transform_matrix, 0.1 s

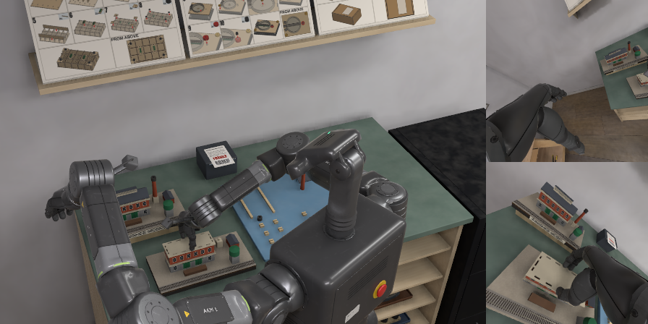R 505 5 107, 1 1 -100, 93 -38 0, 43, tips 15 19 124, 23 75 125, 6 78 125, -10 43 57, -21 40 53. L 383 396 501, 0 0 -100, -100 0 0, 96, tips 15 12 123, 21 -106 124, 4 -106 125, -13 -107 122, -28 -104 102. Base. Camera -587 888 1454, 56 -57 -60, -71 -71 1
right matrix: 0.379 0.925 0.008 0.505 0.925 -0.379 0.013 0.005 0.016 0.003 -1.000 0.107; gripper: 0.043; thumb: 0.015 0.019 0.124; index: 0.023 0.075 0.125; middle: 0.006 0.078 0.125; ring: -0.010 0.043 0.057; little: -0.021 0.040 0.053
left matrix: 0.001 -1.000 -0.004 0.383 -1.000 -0.001 -0.003 0.396 0.003 0.004 -1.000 0.501; gripper: 0.096; thumb: 0.015 0.012 0.123; index: 0.021 -0.106 0.124; middle: 0.004 -0.106 0.125; ring: -0.013 -0.107 0.122; little: -0.028 -0.104 0.102
base: 0.000 0.000 0.000

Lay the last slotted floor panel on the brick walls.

right matrix: 0.380 0.925 0.008 0.505 0.925 -0.380 0.013 0.004 0.015 0.003 -1.000 0.105; gripper: 0.028; thumb: 0.016 0.031 0.122; index: 0.024 0.071 0.125; middle: 0.006 0.071 0.124; ring: -0.010 0.042 0.057; little: -0.020 0.040 0.053
left matrix: 0.001 -1.000 -0.003 0.383 -1.000 -0.001 -0.002 0.396 0.002 0.003 -1.000 0.500
